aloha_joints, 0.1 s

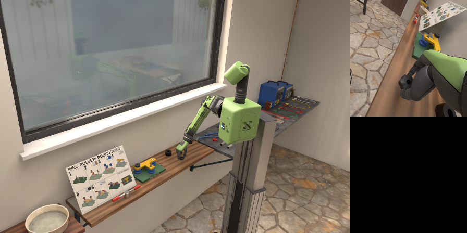R joints -60 60 80 21 49, 143 -488 58, 0 2 -100, 97 25 0, 21, tips 15 22 124, 15 70 126, 6 45 63, -10 43 56. Torso joints 926. Base. Camera 1047 1197 1243, -41 -82 -40, -90 42 5
[-1.039, 1.054, 1.399, 0.365, 0.851, 0.22, 0.015, 0.022, 0.124, 0.015, 0.070, 0.126, 0.006, 0.045, 0.063, -0.010, 0.043, 0.056, 0.926, 0.000, 0.000, 0.000]

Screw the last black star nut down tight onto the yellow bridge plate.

[-1.080, 1.180, 1.453, 0.406, 0.842, 0.06, 0.016, 0.038, 0.120, 0.017, 0.054, 0.121, 0.006, 0.045, 0.063, -0.010, 0.043, 0.056, 0.926, 0.000, 0.000, 0.000]
